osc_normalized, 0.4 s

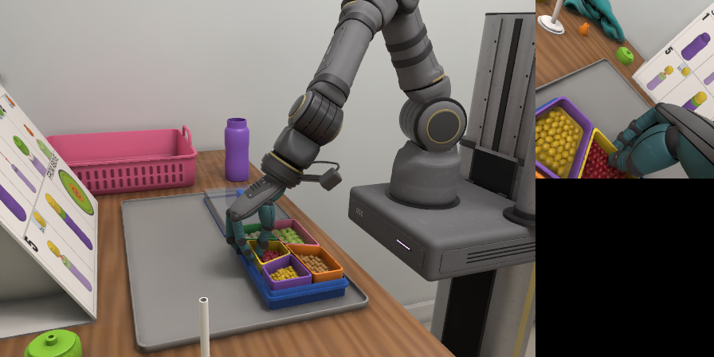R 476 153 45, -6 -1 -100, 100 -3 -6, 1, tips 13 31 105, 18 44 105, 3 44 105. Base. Camera 658 731 368, -31 -89 -32, -94 33 2

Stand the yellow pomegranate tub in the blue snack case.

[0.000, 0.000, 0.000, 0.000, 0.000, 0.000, 0.78, -0.001, -0.032, -0.004, 0.001, 0.029, 0.000, 0.000, 0.032, -0.002, 0.000, 0.000, 0.000]
